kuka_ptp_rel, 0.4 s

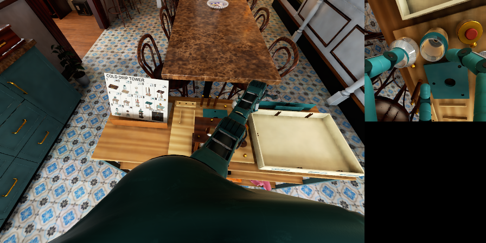R joints 48 53 45 -10 -47 -162, 524 -504 193, 16 -13 -98, -47 86 -19, 72, tips 0 -44 152, 38 22 152, -38 22 153. Torso joints 730. Base. Head -11 59. Camera 97 -13 829, 51 -10 -85, -19 -98 0

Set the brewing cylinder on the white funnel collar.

PTP_REL {A1 -0.01, A2 0.12, A3 0.41, A4 0.07, A5 -0.53, A6 -0.12}
GRIP(71.7)
SET_torso({t1 -37.2})
